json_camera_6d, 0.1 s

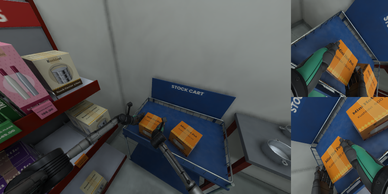R 47 193 699, -53 -19 83, 77 30 56, 30, tips 55 104 74, 27 144 95, 5 154 101, -17 145 96, -40 124 83. L 20 183 708, 93 36 10, 10 4 -99, 29, tips 56 -104 75, 27 -143 97, 4 -153 103, -18 -144 98, -40 -121 86. Base. Head 0 36. Camera 1427, 0 -79 -61
{"right": {"position": [0.047, 0.193, 0.699], "rotation": [0.352, -0.936, 0.008, 0.774, 0.295, 0.561], "gripper": 0.030, "thumb": [0.055, 0.104, 0.074], "index": [0.027, 0.144, 0.095], "middle": [0.005, 0.154, 0.101], "ring": [-0.017, 0.145, 0.096], "little": [-0.040, 0.124, 0.083]}, "left": {"position": [0.020, 0.183, 0.708], "rotation": [0.361, -0.932, -0.004, 0.096, 0.041, -0.995], "gripper": 0.029, "thumb": [0.056, -0.104, 0.075], "index": [0.027, -0.143, 0.097], "middle": [0.004, -0.153, 0.103], "ring": [-0.018, -0.144, 0.098], "little": [-0.040, -0.121, 0.086]}, "base": [0.000, 0.000, 0.000], "head": [0.001, 0.627]}

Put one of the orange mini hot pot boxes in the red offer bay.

{"right": {"position": [0.039, 0.170, 0.684], "rotation": [0.356, -0.935, 0.001, 0.754, 0.288, 0.591], "gripper": 0.015, "thumb": [0.055, 0.104, 0.074], "index": [0.027, 0.136, 0.104], "middle": [0.005, 0.148, 0.108], "ring": [-0.017, 0.140, 0.102], "little": [-0.040, 0.122, 0.086]}, "left": {"position": [0.028, 0.166, 0.687], "rotation": [0.357, -0.934, -0.005, 0.063, 0.029, -0.998], "gripper": 0.026, "thumb": [0.056, -0.104, 0.075], "index": [0.028, -0.140, 0.101], "middle": [0.005, -0.150, 0.106], "ring": [-0.017, -0.140, 0.102], "little": [-0.039, -0.118, 0.090]}, "base": [0.000, 0.000, 0.000], "head": [0.002, 0.627]}
